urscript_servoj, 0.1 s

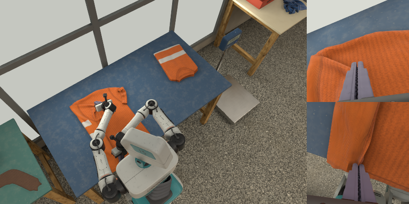R joints 83 11 -88 117 -88 77 101, 239 78 28, -21 24 -95, 5 -96 -26, 2. L joints 81 -12 -93 40 -143 65 59, 738 -27 42, 75 14 -65, -3 -97 -24, 2. Torso joints 271. Base. Camera -229 217 1684, 37 -32 -87, -62 -79 3
servoj([1.4459, 0.1833, -1.5421, 2.0417, -1.5435, 1.3356, 1.7665]) # right
rq_move(251) # right
servoj([1.4198, -0.2024, -1.6223, 0.6973, -2.4978, 1.1276, 1.0242]) # left
rq_move(250) # left
set_torso([0.271])
set_base([0.000, 0.000, 0.0000])

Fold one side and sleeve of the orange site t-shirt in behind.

servoj([1.4432, 0.1855, -1.5466, 2.0445, -1.5495, 1.3332, 1.7538]) # right
rq_move(252) # right
servoj([1.4100, -0.2101, -1.6251, 0.6791, -2.4999, 1.1175, 1.0217]) # left
rq_move(255) # left
